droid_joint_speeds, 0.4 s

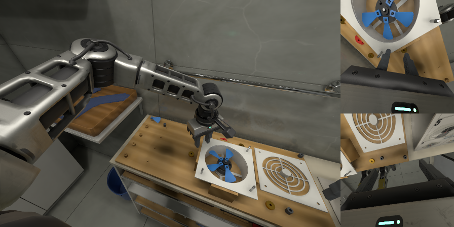R joints 116 77 -122 116 -88 82 -143, 369 -354 970, 0 0 -100, 0 -100 0, 110. L joints 98 16 -112 90 -85 66 115, 460 25 923, 7 -5 -100, -68 73 -8, 35. Torso joints 439. Base. Camera 120 30 1322, 73 27 -63, 35 -94 0

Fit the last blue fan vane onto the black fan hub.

[-0.01, 0.00, 0.00, 0.00, -0.01, -0.01, 0.00, 0.00, 0.08, 0.57, -0.16, 0.17, -0.20, -0.19, 0.42, 0.68, 0.003, 0.000, 0.000, 0.000]
